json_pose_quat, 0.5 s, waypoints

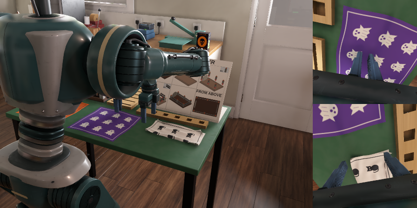R 482 -78 56, 0 0 -100, 100 0 0, 86. L 476 80 58, 3 0 -100, -100 -1 -3, 14. Base. Camera -517 -575 634, 82 38 -42, 43 -90 2
{"right": {"position": [0.482, -0.078, 0.056], "rotation": [0.003, 0.707, 0.707, 0.000], "gripper": 0.086}, "left": {"position": [0.476, 0.080, 0.058], "rotation": [0.010, -0.710, 0.704, -0.008], "gripper": 0.014}, "base": [0.000, 0.000, 0.000]}

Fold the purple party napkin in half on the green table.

{"right": {"rotation": [0.003, 0.706, 0.708, 0.001]}, "base": [-0.003, 0.069, 0.002]}
